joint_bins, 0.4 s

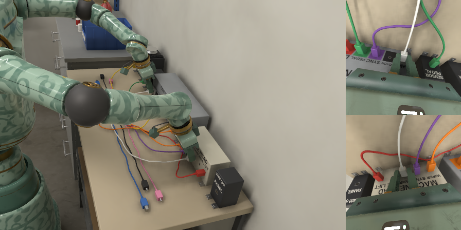R joints 102 53 -114 83 -114 60 -161, 612 -368 54, 37 0 -93, 0 100 0, 21. L joints 96 16 -104 76 -130 80 -136, 612 71 54, 33 1 -94, 0 100 1, 16. Torso joints 310. Base. Camera 211 -1048 705, 36 76 -54, 93 -35 12

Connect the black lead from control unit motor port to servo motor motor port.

128 128 128 128 128 128 128 60 128 128 128 128 128 128 128 60 128 128 128 128
